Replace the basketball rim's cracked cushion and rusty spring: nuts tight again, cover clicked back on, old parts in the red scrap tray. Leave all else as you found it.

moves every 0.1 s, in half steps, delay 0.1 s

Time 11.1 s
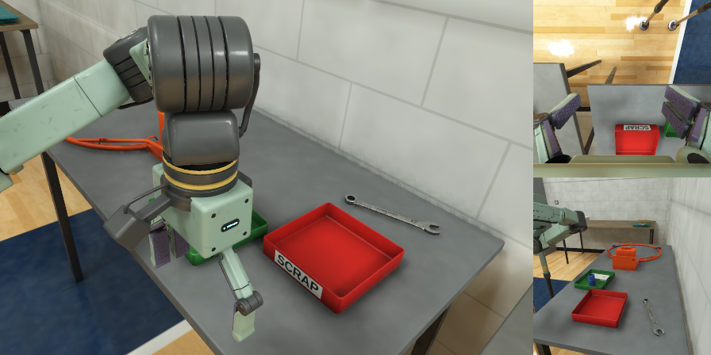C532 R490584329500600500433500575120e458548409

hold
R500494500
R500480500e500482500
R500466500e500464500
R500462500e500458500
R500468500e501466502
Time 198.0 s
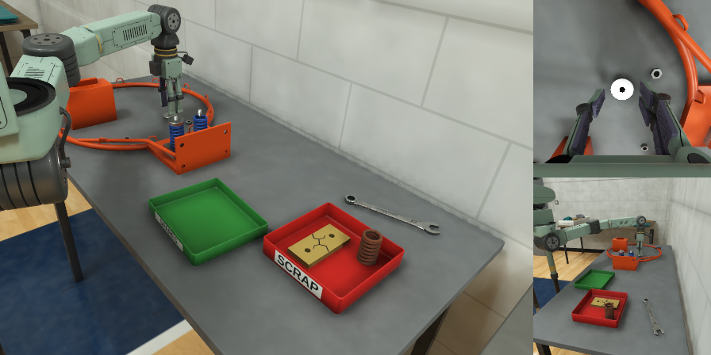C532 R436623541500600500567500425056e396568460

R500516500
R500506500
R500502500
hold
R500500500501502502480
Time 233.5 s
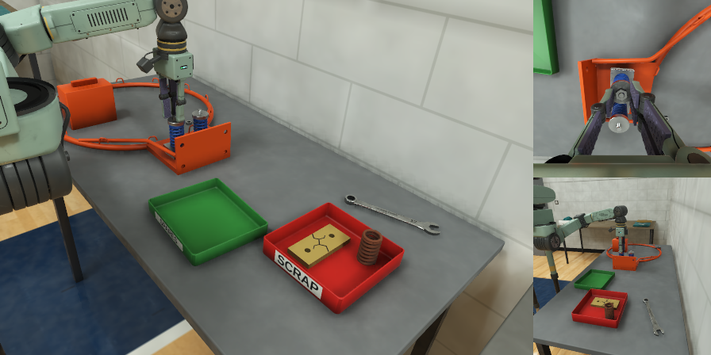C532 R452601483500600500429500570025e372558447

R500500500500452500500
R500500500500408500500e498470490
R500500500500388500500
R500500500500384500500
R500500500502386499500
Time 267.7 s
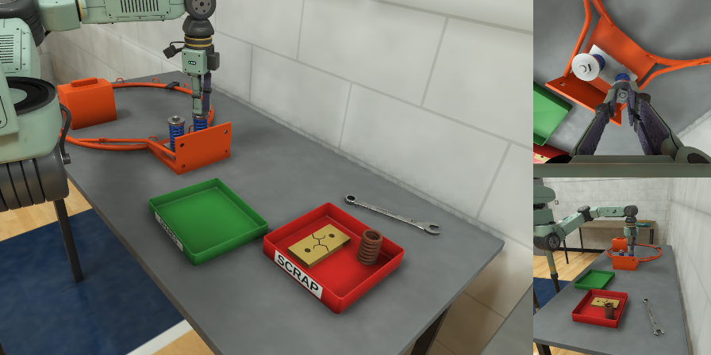C532 R466600494500600500522500598016e386545451

hold
hold
hold
hold
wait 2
R500500500500548500500
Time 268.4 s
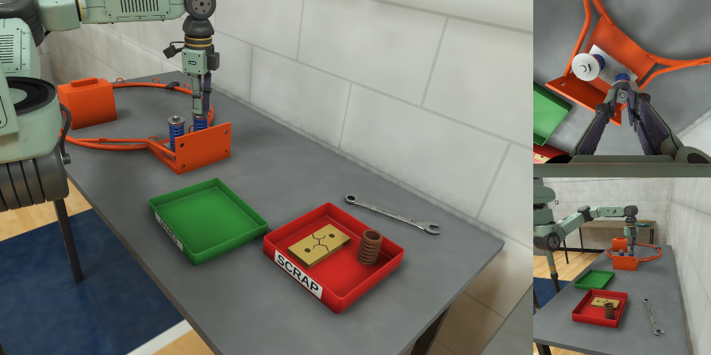C532 R466600494500600500522500598016e386545451

R501500502500598500500
R501500502500614500500
R501500502500612500500
R501500502500614500500
R501500502500616500500
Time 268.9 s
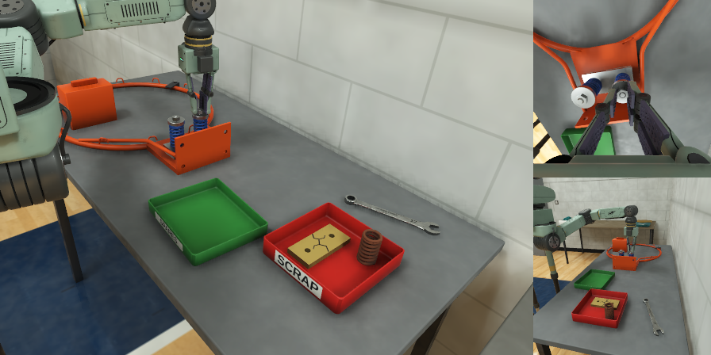C532 R466600494500600500590500543016e386550452

R502500499500616500500
R502500499500614500500e501528508
R502500499500612500500e502512504
R502500499499612498500e499494498
R502500499499616498500
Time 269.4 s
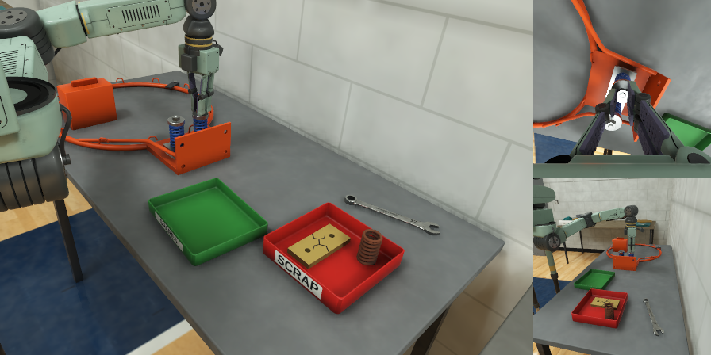C532 R466600494500600500581501441016e386556454

R502500499500616500500
R502500499500614500500e500500500
R502500499500614500500e498490496
R501500497500614500500
R501500497498614501500e501506502
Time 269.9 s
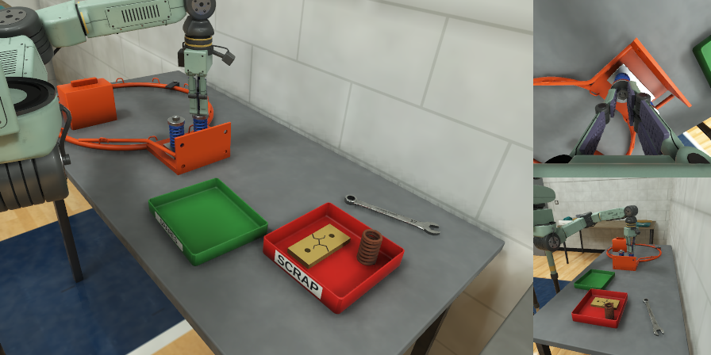C532 R466600494500600501484501401016e386555454

R501500497498616501500e498488496
R499500498498614501500
R499500498498614501500
R499500498498616501500e500502500
R499500498500616500500e498490496
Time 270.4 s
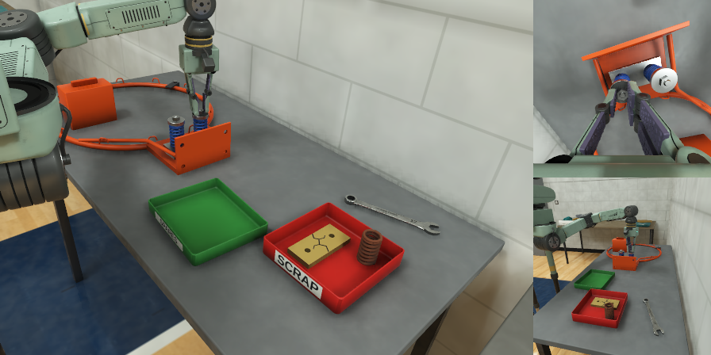C532 R466600494500600500405500469016e386556454

R499500498500614500500
R499500498500616500500
R499500498500608500510
R500500500500568500509
R498500501500524500500
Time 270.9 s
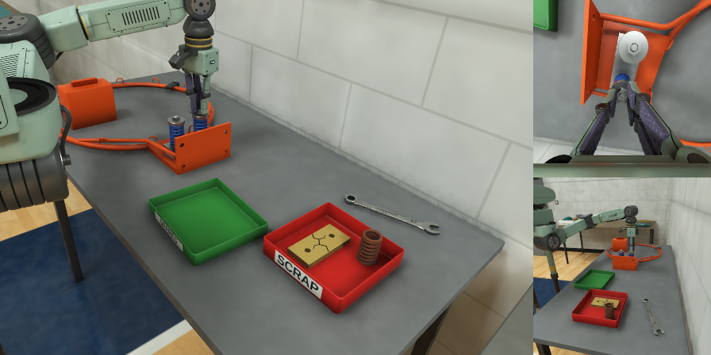C532 R466601494500600500424500564017e386558455

hold
R500500500500492500500
R502500499500452500500
R500500500500408500500
R500500500498390501500
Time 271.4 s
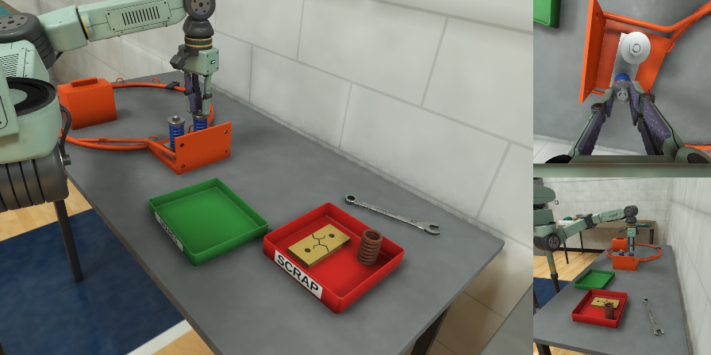C532 R466601494501600500412500547025e386558455

R500500500498386501500
R500500500500386500500
R498500501500384500500
R500498500500384500500e498470490
R500500500500384500500
